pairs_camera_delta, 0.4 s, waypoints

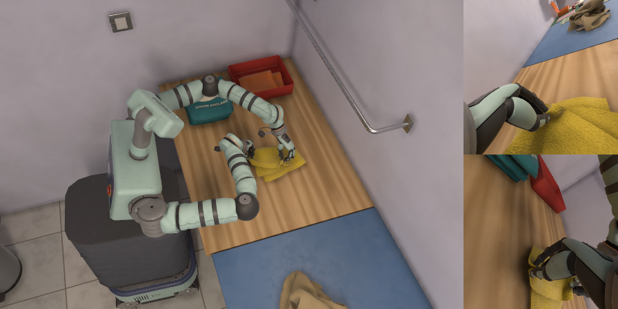R 72 8 1731, 21 66 72, 51 -71 49, 1, tips 13 33 106, 18 50 105, 2 43 107. L 215 15 1712, -12 72 68, -86 -43 30, 1, tips 13 -35 103, 17 -48 105, 3 -48 104. Base. Camera 2265, 0 -57 -82

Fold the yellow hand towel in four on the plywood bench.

R: position x=+0 y=-1 z=+0 grip=-1 thumb thumb_x=+1 thumb_y=+19 thumb_z=-7 index index_x=+0 index_y=-7 index_z=-2 middle middle_x=+1 middle_y=-9 middle_z=-4 | L: position x=+0 y=+2 z=+0 grip=-1 thumb thumb_x=+1 thumb_y=-8 thumb_z=-3 index index_x=+0 index_y=+8 index_z=-3 middle middle_x=+0 middle_y=+3 middle_z=-1 | base forward=+0 left=+0 turn_left=+0.0
